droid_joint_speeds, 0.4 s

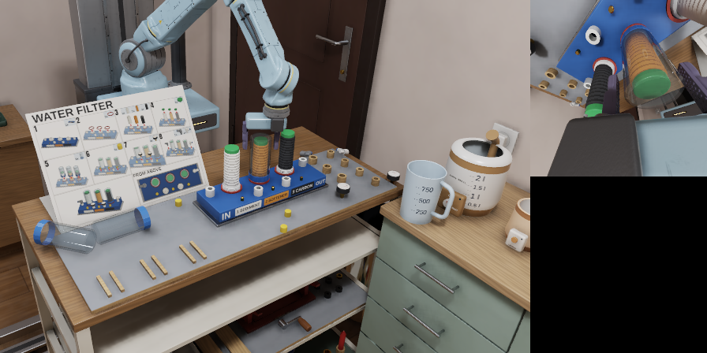R joints -25 41 -14 97 0 52 19, 580 141 961, -1 0 -100, -49 -87 1, 72. Torso joints 568. Base. Camera 1547 -616 1584, -69 52 -51, 58 81 5

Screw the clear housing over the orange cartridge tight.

[0.37, -0.16, 0.60, 0.27, -0.49, -0.20, -1.61, 0.00, 0.000, 0.000, 0.000, 0.000]
